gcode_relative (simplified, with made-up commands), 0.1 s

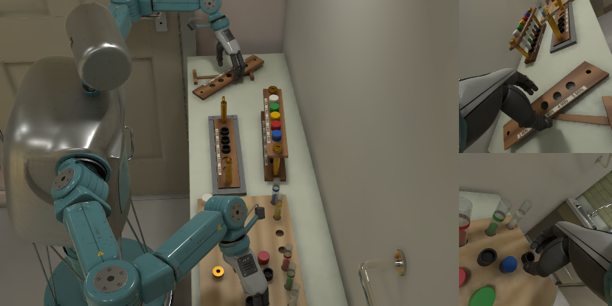R 466 -428 50, 0 0 -100, 36 -93 0, 33, tips 15 23 124, 21 71 126, 4 71 125. L 483 424 48, 0 0 -100, -61 80 0, 68, tips 15 -5 124, 21 -88 126, 5 -88 125. Base. Camera 367 -965 1066, 6 70 -72, 100 -8 0

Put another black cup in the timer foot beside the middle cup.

T1 G91 G1 X0.2 Y-0.1 Z-2.4 A0.0 B0.0 C0.0 S22.8
T1 M100 (index) 0.0 -0.9 0.0
T1 M100 (middle) 0.0 4.1 0.0
T2 G91 G1 X0.0 Y0.0 Z0.0 A0.0 B0.0 C0.0 S67.4
